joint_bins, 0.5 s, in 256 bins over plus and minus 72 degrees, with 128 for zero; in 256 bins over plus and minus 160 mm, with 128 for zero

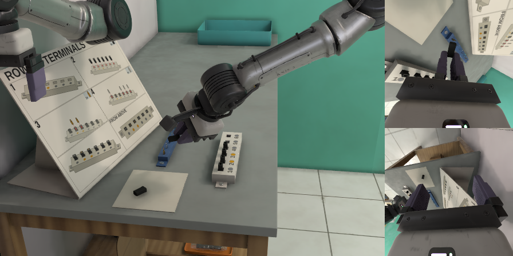R joints 22 -10 12 96 -15 -115 -14, 507 -246 265, 0 0 -100, 0 -100 0, 94. L joints 38 27 -93 88 82 -46 2, 294 17 93, -34 -53 -78, -62 -50 61, 12. Torso joints 581. Camera 1155 193 519, -89 -16 -42, -17 99 -2

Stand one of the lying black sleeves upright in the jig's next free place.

128 128 128 128 128 128 128 255 105 144 144 132 173 139 164 0 128
